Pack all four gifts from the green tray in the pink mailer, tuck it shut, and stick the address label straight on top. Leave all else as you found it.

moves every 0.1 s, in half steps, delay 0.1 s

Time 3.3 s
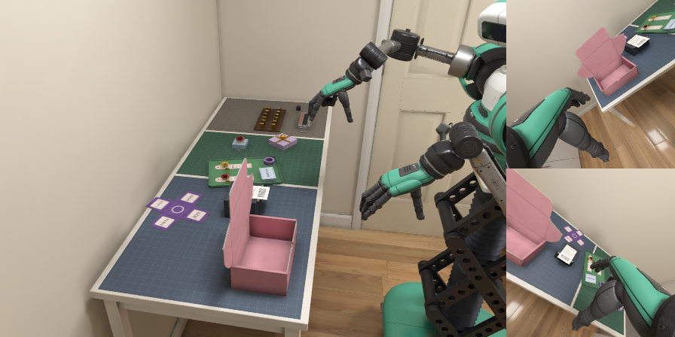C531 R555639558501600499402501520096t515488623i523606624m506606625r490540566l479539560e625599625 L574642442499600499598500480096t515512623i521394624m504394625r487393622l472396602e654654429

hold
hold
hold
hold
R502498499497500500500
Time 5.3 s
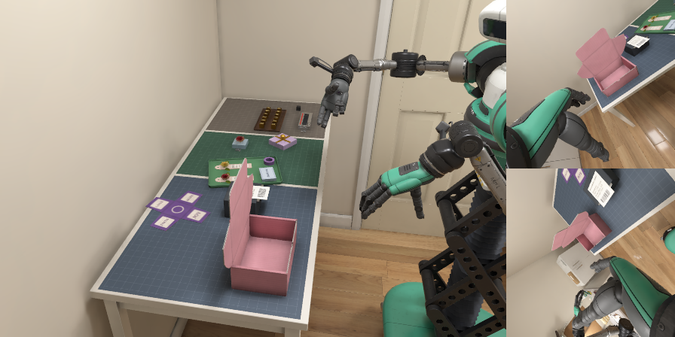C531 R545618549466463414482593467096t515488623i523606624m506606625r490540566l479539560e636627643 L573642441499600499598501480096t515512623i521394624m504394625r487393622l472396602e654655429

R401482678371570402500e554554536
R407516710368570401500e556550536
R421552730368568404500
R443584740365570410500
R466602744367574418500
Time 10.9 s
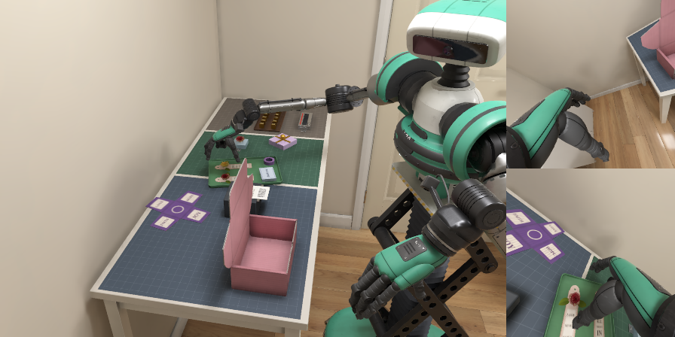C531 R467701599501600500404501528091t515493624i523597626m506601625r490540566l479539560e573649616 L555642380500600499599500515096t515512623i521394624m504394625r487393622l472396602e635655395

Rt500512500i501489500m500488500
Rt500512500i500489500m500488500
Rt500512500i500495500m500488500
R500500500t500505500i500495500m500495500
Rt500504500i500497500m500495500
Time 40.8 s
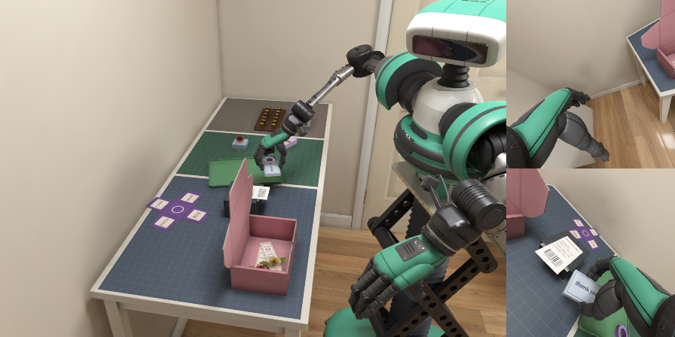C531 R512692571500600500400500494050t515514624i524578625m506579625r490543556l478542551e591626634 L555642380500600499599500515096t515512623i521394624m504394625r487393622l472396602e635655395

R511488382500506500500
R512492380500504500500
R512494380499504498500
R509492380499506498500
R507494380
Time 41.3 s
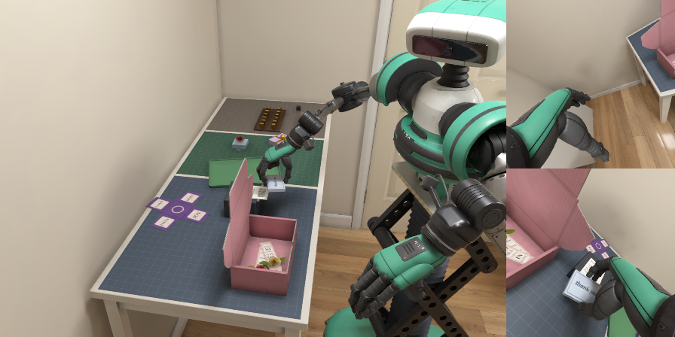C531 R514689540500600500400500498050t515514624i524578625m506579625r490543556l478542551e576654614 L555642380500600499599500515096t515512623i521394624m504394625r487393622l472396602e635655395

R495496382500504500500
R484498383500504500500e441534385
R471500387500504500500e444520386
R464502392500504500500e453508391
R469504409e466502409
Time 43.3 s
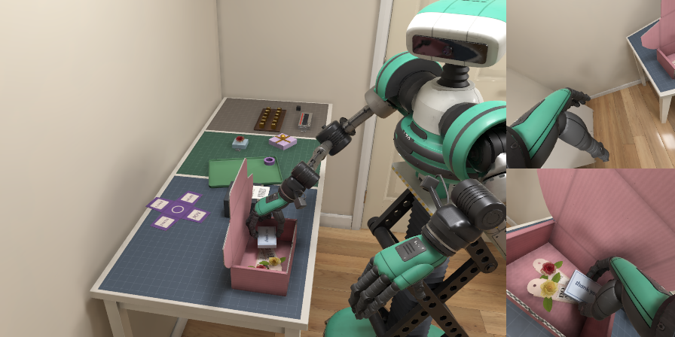C531 R505709499500600500400500503050t515514624i524578625m506579625r490543556l478542551e564667577 L555642380500600499599500515096t515512623i521394624m504394625r487393622l472396602e635655395

R500532500
R501522502t501509499i499496500m500496500
R500510500t500503500i500499500m500498500
Rt500499500i500501500m500501500
Rt500499500i500501500
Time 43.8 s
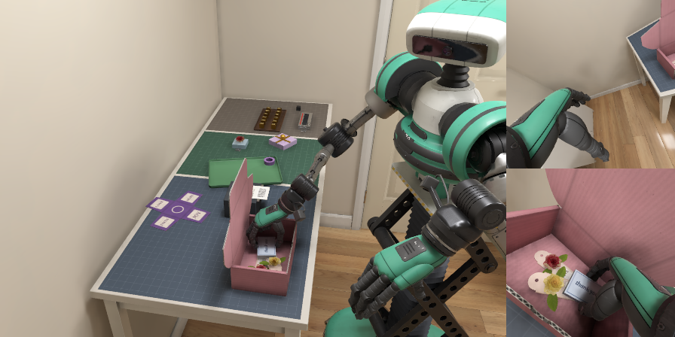C531 R505716499499600500400499504051t515513624i524579625m506579626r490543556l478542551e565668577 L555642380500600499599500515096t515512623i521394624m504394625r487393622l472396602e635655395

Rt500498500i500502500m500502500
Rt500498500i500502500m500502500
Rt500495500i500505500m500505500r500499501l500499501
Rt500496500i500505500r500499502l501498503
Rt500498500m500504500r500498506l500498505
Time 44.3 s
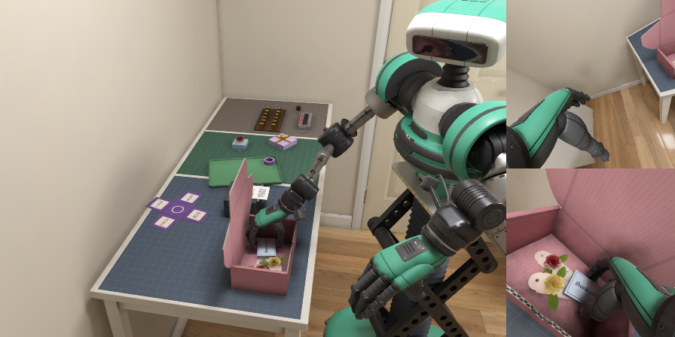C531 R505716499499600500400499503060t515509624i524583625m506583626r490542556l478541552e565668577 L555642380500600499599500515096t515512623i521394624m504394625r487393622l472396602e635655395

Rr500499504
Rm500502500r500497504
Rr500498503l501500502
Rm500501499r500499503
Rl501500502
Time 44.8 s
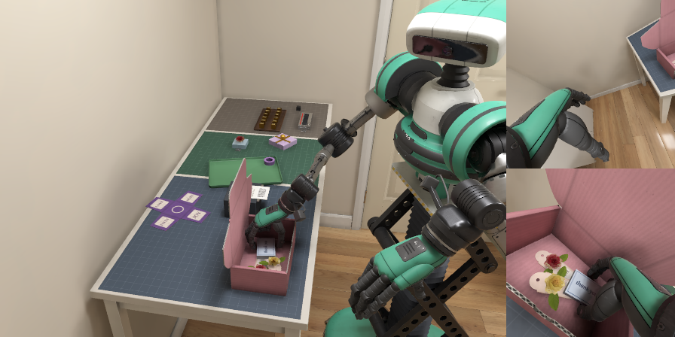C531 R505716499499600500400499503063t515508624i524586625m506586626r490539563l479539557e565668577 L555642380500600499599500515096t515512623i521394624m504394625r487393622l472396602e635655395

Rl500500502
R500498500r500501501
R500486500r500501501
R500470500r500501501
R501442502m500499501r500500501
R501420504t500503500i500497500m500497501
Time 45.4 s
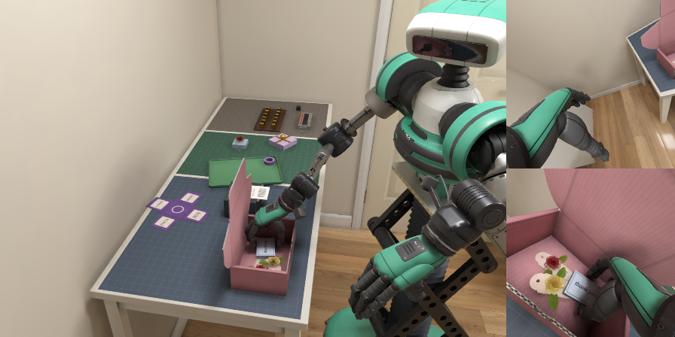C531 R506712499499600500400499503064t515508624i524586625m506587625r490540565l479539559e564667577 L555642380500600499599500515096t515512623i521394624m504394625r487393622l472396602e635655395

R503408513500498500500t500505500i500495500m500495501e479476515
R512414529502494499500m500495500
R522434560500486500500i500499500m500499500
R532460588500478500500t501507500i499497500m500497499r500501499l500500499
R540480607500472500500t501500500i500499500m500499500r500501500l500500501
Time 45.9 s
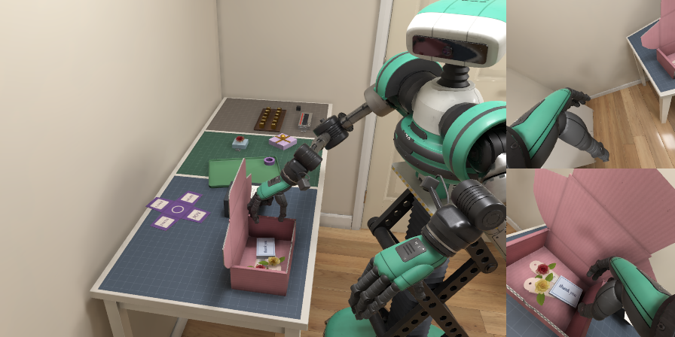C531 R509692508499600500400499497054t515512624i524581625m506582626r490540566l479539559e564662590 L555642379500600499599500515096t515512623i521394624m504394625r487393622l472396602e635655395

R541488614502470499500t500504500i500497500m500496500r500500499l501500500
R535494620502470499500t500498500i500501500m500500501r500500501l501500501e564432639
R525498620501470502500i500501500m500501500e570408634
R513502622501470502500i500501500m500501500
R506504623500470500500
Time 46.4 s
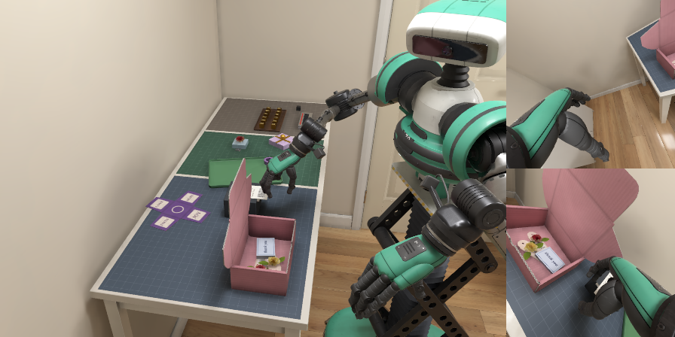C531 R518690537499600500404499471051t515514624i524580625m506580626r490540566l479539560e581644624 L555642380500600499599500515096t515512623i521394624m504394625r487393622l472396602e635655395

R502504624502468499500
R500506625502470499500
R497508625500470500500
R493510623501472502500
R488512617501474502500
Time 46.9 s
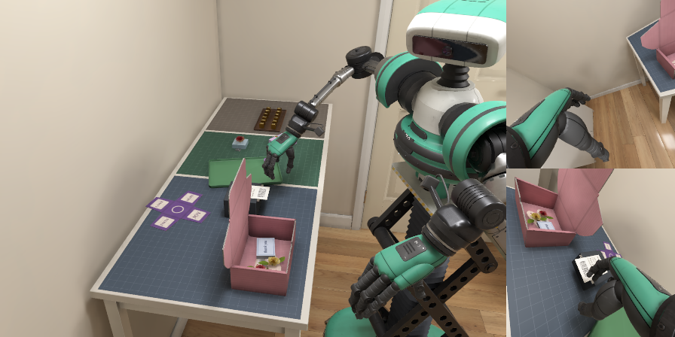C531 R518692569500600500416500446052t515514624i524580625m506580626r490541566l479539560e596611636 L555642380500600499599500515096t515512623i521394624m504394625r487393622l472396602e635655395

R487516610501476502500
R485518607501476502500
R487518607503474500500
R487518610503472500500
R488520614502472499500
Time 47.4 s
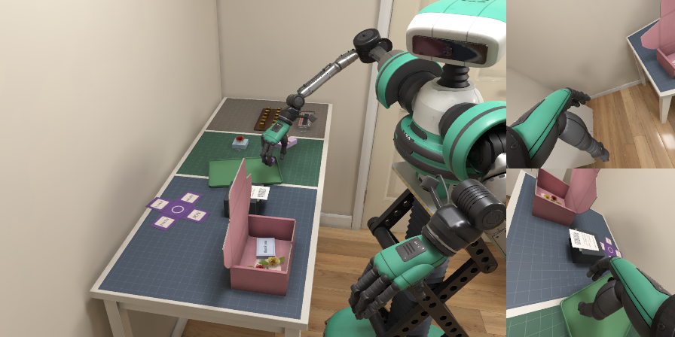C531 R516696596500600500430500429052t515514624i524580625m506580626r490541566l479539560e599606637 L555642380500600499599500515096t515512623i521394624m504394625r487393622l472396602e635655395

R488522617502470499500
R486522618502470499500
R488522611503472500500
R490518591503478500500
R496512564502484499500
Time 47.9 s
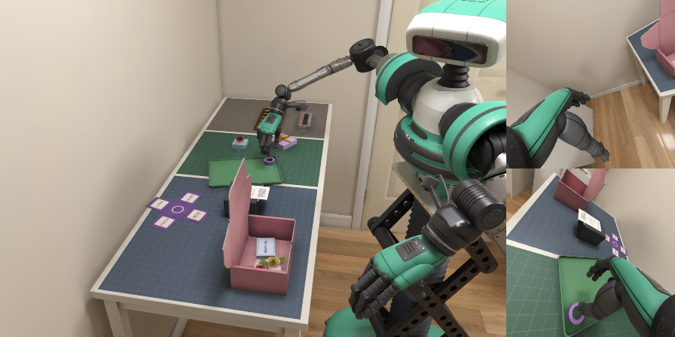C531 R513701625500600500450500414052t515514624i524580625m506580626r490541566l479539560e594617636 L555642380500600499599500515096t515512623i521394624m504394625r487393622l472396602e635655395

R497506531
hold
R500498500
hold
R500510500501504502500
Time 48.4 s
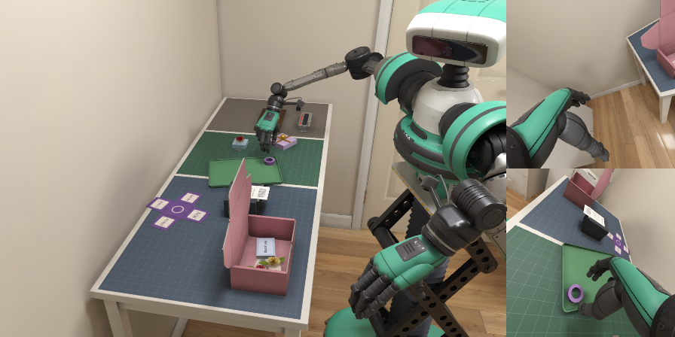C531 R512702631500600500454500411052t515514624i524580625m506580626r490541566l479539560e592620635 L555642380500600499599500515096t515512623i521394624m504394625r487393622l472396602e635655395

R499540498500512500500
R500562497500516500500
R500562497500514500500
R500548497500508500500
R500536497500504500500
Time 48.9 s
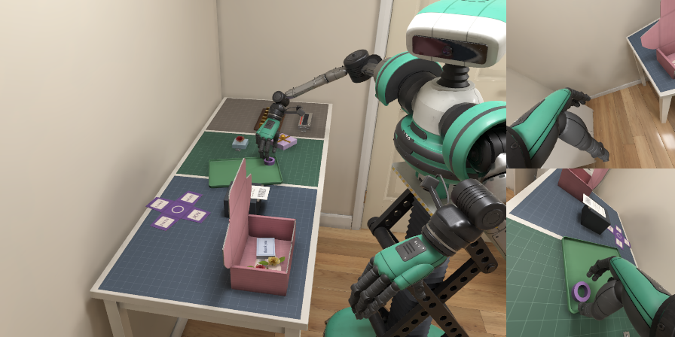C531 R512713631500600500446500416052t515514624i524580625m506580626r490541566l479539560e591624634 L555642380500600499599500515096t515512623i521394624m504394625r487393622l472396602e635655395

R502526499
hold
hold
Rt500502500i500498500m500498500
R500500500t500505500i500495500m500495500
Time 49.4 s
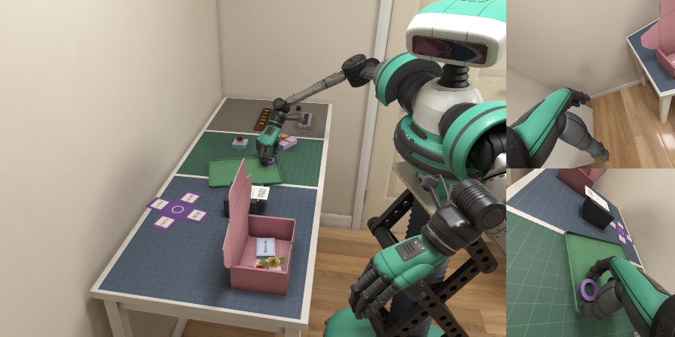C531 R512717630500600500445500416051t515514624i524580625m506580626r490541566l479539560e590626634 L555642380500600499599500515096t515512623i521394624m504394625r487393622l472396602e635655395

Rt500505500i500495500m500495500
Rt500505500i500495500m500495500
Rt500504500i500495500m500495500
Rt500504500i500495500m500494500
Rt500499500i500495500m500499500
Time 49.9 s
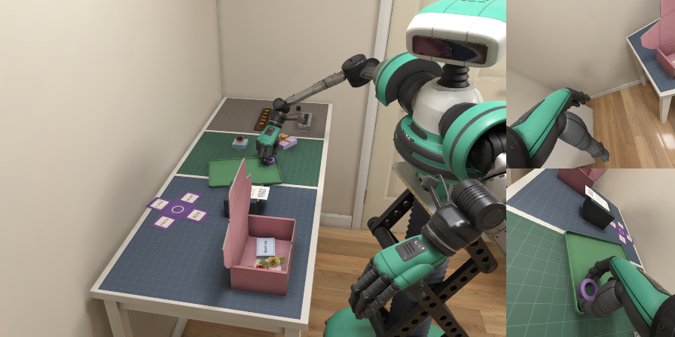C531 R512717630500600500445500416038t515519625i524572626m506573626r490541566l479539560e590626634 L555642380500600499599500515096t515512623i521394624m504394625r487393622l472396602e635655395

Ri500494500
Rt500504499i500499499m500497499
Rt500510498i500499499m500495498r500500498l500500498
Rt500507499m500496499r500500497
Ri499497499l500500497
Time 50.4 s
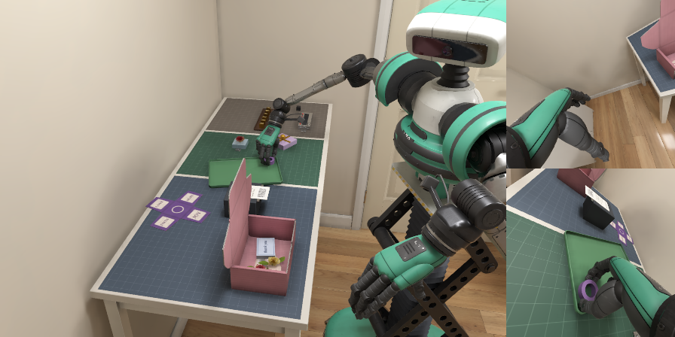C531 R512717630500600500445500416035t515520624i524570625m506572625r490541564l479539558e590626634 L555642380500600499599500515096t515512623i521394624m504394625r487393622l472396602e635655395

Ri499497500m500496499r500500497
Rr500500497l500500498
Rt500506499l500500498
R500498500t500507499m500496499r499500497l500501498
R500490500l500501498
R500478500m500495499r500501498l500501498
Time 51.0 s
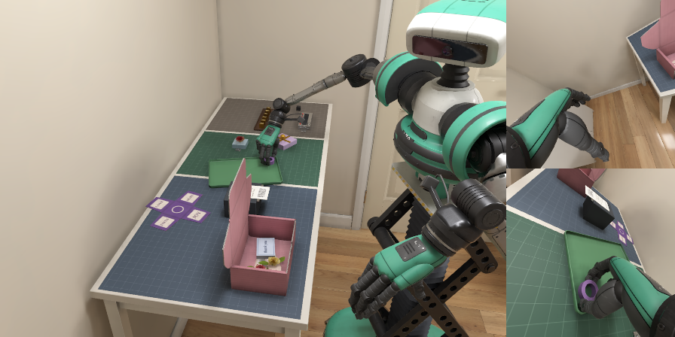C531 R512717630500600500445500416035t515520624i523569625m506572625r490540560l479540555e591626634 L555642380500600499599500515096t515512623i521394624m504394625r487393622l472396602e635655395

R500456500i500497499l500501498
R499436496r500501499
R504428476500504500500t501508499r500501499
R509434451498506501500
R514450420498510501500r500501499
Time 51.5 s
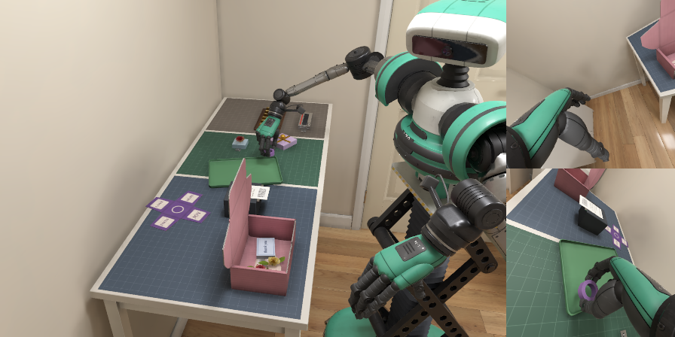C531 R512704627500600500444500417035t515520624i524569625m507571625r490542558l478541552e595615636 L555642380500600499599500515096t515512623i521394624m504394625r487393622l472396602e635655395

R519466398498512501500l500500499
R522476383497514500500t500509499r499501499
R522476380497516500500
R522476380497516500500r500501499e510476499
R524476381497514500500e500480497
